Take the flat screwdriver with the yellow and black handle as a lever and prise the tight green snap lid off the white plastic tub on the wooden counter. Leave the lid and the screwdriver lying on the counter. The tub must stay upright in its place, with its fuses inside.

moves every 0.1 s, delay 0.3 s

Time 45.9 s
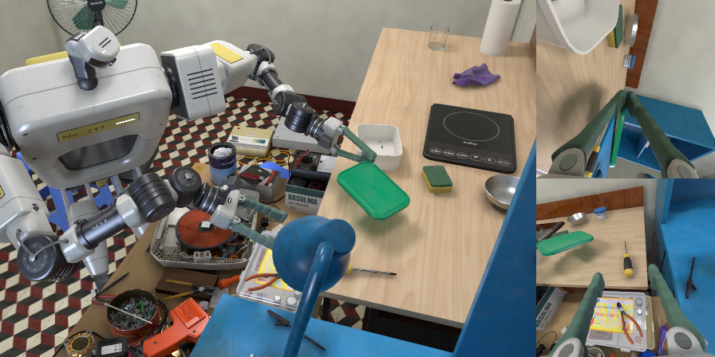C539 R506717470588546490489501401085e375715448 L573723544582521446518402488001e489707662

L500518500501499502500
L500515500501500502534
L500508501
hold
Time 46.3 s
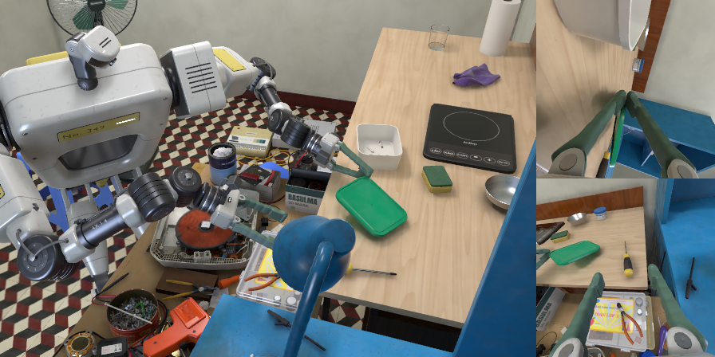C539 R506717470588546490489500401085e375715448 L572735544582524449521403488001e488714660

L500500500
hold
hold
L500500500501500502500
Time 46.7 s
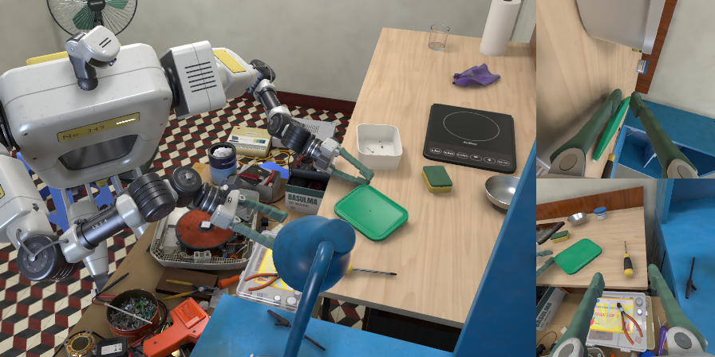C539 R506717470588546490489501401085e375715448 L572738544582526449522403487030e488714660

L499501500504500507500
L498502500507500511500
L498503500508500512500
L499503501508500512500e531446493
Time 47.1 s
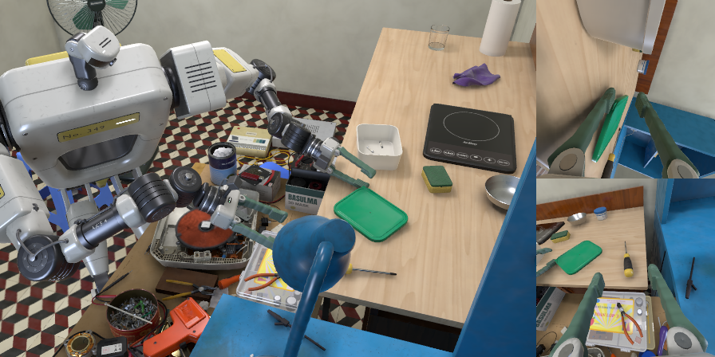C539 R506717470588546490489501401085e375715448 L572738544581528449524404486040e491709660

L499503501508500512500
L498503500508500512500
L499503501507499512500
L499503502508499513500
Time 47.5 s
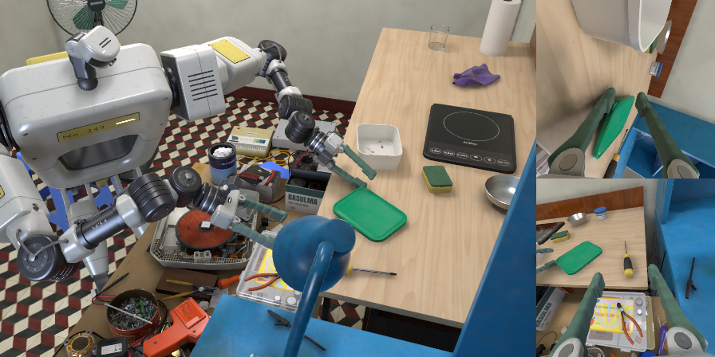C539 R506717470588546490489501401085e375715448 L572739544575547453540412475040e503689658

L498504503509499514500
L494503504509499513500
L490502507508499511500
L486500510505500507500
